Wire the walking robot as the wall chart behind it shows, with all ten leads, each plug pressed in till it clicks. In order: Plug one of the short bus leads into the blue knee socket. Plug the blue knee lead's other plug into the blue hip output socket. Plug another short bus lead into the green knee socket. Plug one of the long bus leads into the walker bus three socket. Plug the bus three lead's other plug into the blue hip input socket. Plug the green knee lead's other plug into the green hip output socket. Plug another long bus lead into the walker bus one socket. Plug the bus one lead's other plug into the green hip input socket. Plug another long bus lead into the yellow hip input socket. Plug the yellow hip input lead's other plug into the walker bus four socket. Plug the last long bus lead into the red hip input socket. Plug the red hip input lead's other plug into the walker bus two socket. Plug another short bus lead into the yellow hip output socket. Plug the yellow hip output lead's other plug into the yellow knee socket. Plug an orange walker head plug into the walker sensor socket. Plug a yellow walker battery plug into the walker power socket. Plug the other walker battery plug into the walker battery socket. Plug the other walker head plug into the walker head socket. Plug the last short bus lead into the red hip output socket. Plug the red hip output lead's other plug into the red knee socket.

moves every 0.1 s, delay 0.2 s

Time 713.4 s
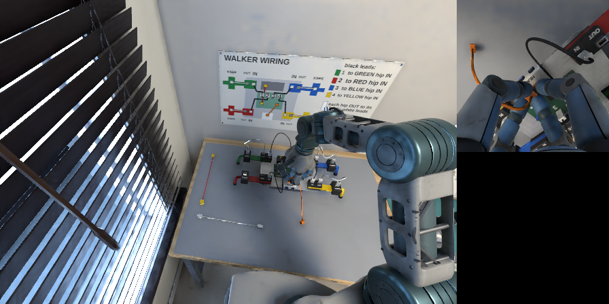C549 R561674367500600500515500599002t500486656i521500658m500508657r479500658e574569308

hold
hold
hold
R506500507i501500501r498500501
R512501515
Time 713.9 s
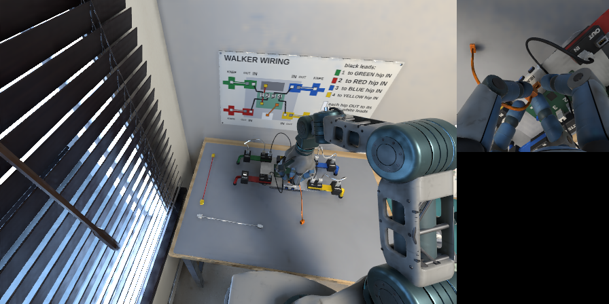C549 R561674367500600500515500599002t500486656i529500658m500508657r472500658e574569308

R519502523
R521502526
R519502523
R514504517
R507503509
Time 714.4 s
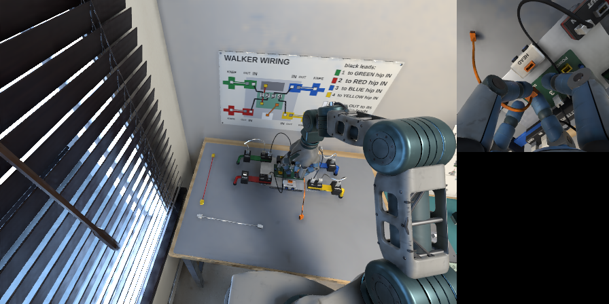C549 R569674377500600500515500599002t500486656i529500659m500508657r471500659e577573315

hold
hold
hold
hold
R500505499
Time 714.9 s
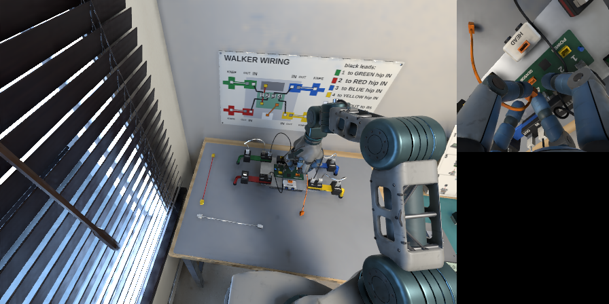C549 R572675380500600500515500599002t500486656i529500659m500508657r471500659e578575317

R499509499
R499511499
R500509499
R500507499
R500506500
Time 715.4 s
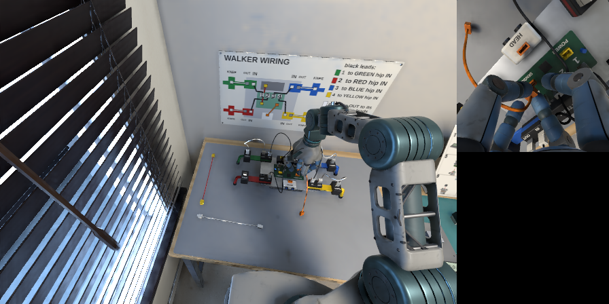C549 R572679380500600500515500599002t500486656i529500659m500508657r471500659e578576318

R500506500
R500505500
R500506500
R500507500
R500507500
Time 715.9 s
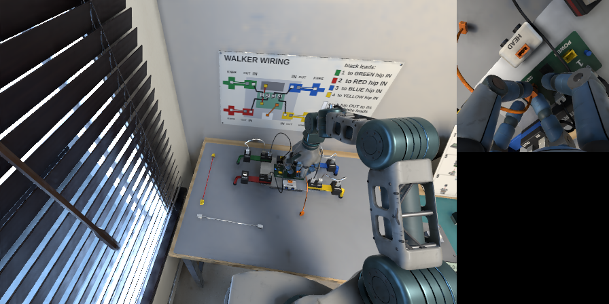C549 R572681380500600501515499599002t500487656i529500659m500508657r471500659e577577319

hold
hold
R499507500
R499506500
R500502499
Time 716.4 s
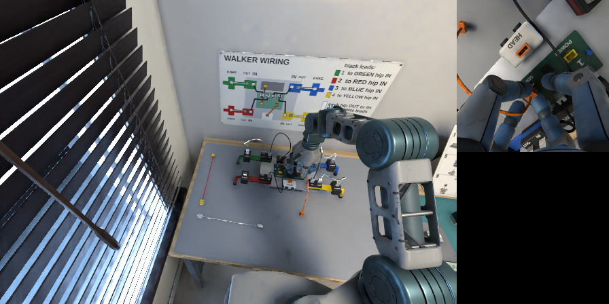C549 R572681380500600501515499599002t500486656i529500659m500508657r471500659e578577320

R500498499
R501497500
hold
R500500500
R499502500
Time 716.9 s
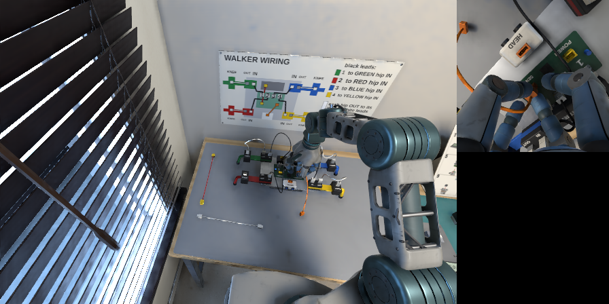C549 R572680380500600500515500599002t500486657i529500659m500508657r471500659e578576319

R500504500
R500505500
R500506500
R500507500
hold
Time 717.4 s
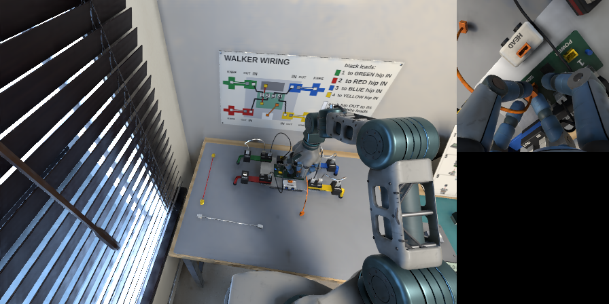C549 R572681380500600501515499599002t500486656i529500659m500508657r471500659e578577320

R500506500
hold
hold
R501507499
R501508499
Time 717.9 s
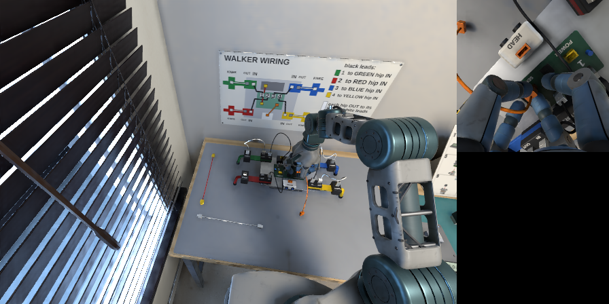C549 R572682380500600501515499599002t500486656i529500659m500508657r471500659e578577320

R500508500
R500507499
hold
hold
R500503499
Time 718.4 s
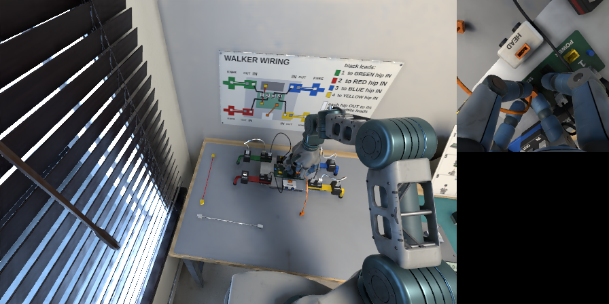C549 R572683380500600501515499599002t500487656i529500659m500508657r471500659e578577320

R500500499
R500500499
hold
hold
R500500500t500491499m500506500
Rt500492498
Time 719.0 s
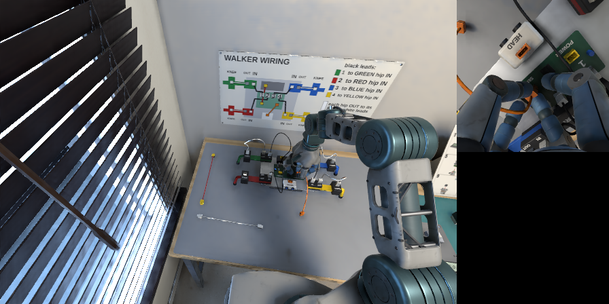C549 R572682380500600501515499599002t500487656i529500659m500508657r471500659e577577319

Rt500492498m500506500
Rt500492500m500506500
Rt500497502m500506500
Rm500507501
Rt500501502i501500499r499500499
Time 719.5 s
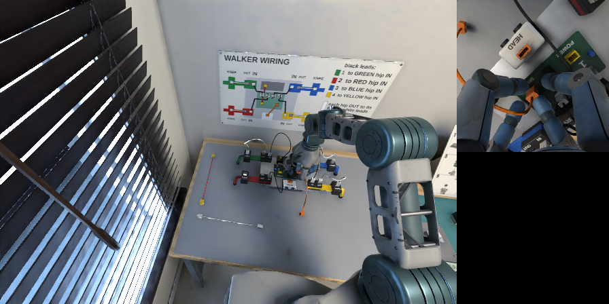C549 R572682380500600500515500599019t500476655i529500659m500514656r471500659e577577320

hold
Rt500500501
hold
hold
R500495500
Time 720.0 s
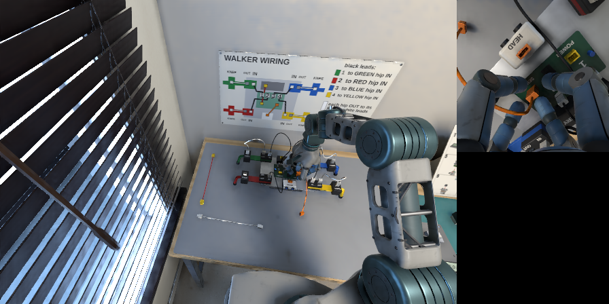C549 R572682380500600500515500599022t500476657i530500658m500517656r470500658e577577320

R499490499
R499487498e501497493
R499488498
R500493498
hold
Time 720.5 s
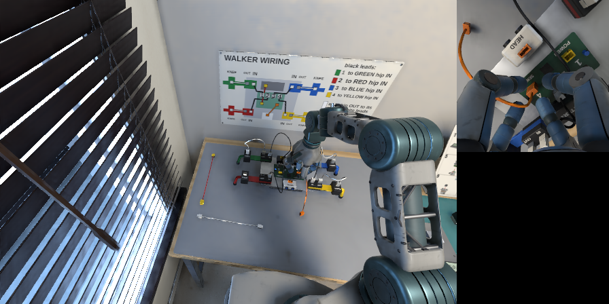C549 R572678379500600501515499599024t500476657i530500658m500519657r470500658e578576317

R500498500
hold
hold
Rr506500500
hold
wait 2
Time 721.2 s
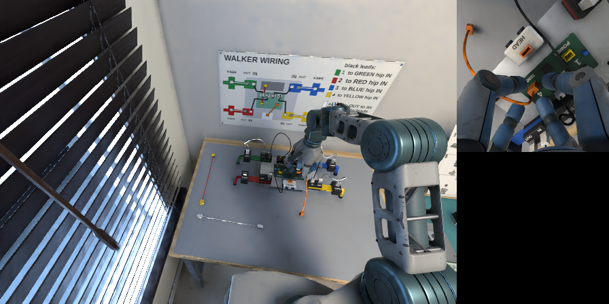C549 R572677379499600501515499599024t500476657i530500658m500519657r472500658e578575316

hold
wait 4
R499498500
R497497498
R496496497
R496496497
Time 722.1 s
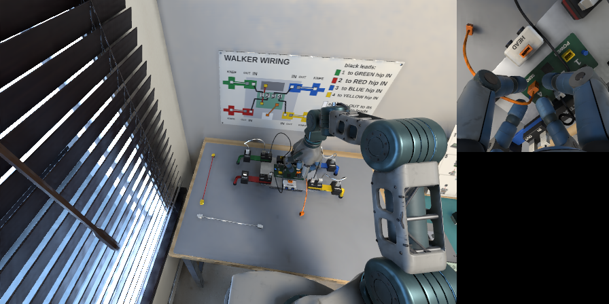C549 R571677378499600501515500599024t500476657i530500658m500519657r476500658e578575316

R495496498
R495495498
R495495497
R500500500500500500500
R502500502500500499500
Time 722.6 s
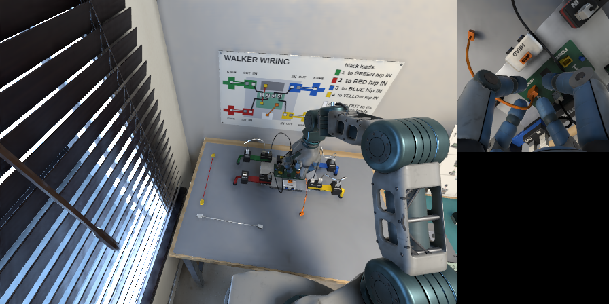C549 R569676377499600501515499599024t500476657i530500658m500519657r476500658e577574315

hold
hold
hold
hold
R501497500499499499500m500494500r504500500
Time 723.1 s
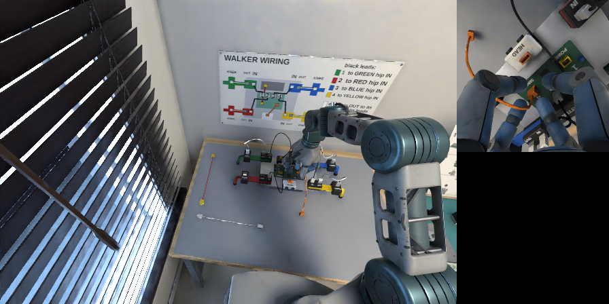C549 R569677377499600501515499599024t500476657i530500658m500519657r476500658e577574315

hold
R500498500
Rm500498501
hold
hold
hold
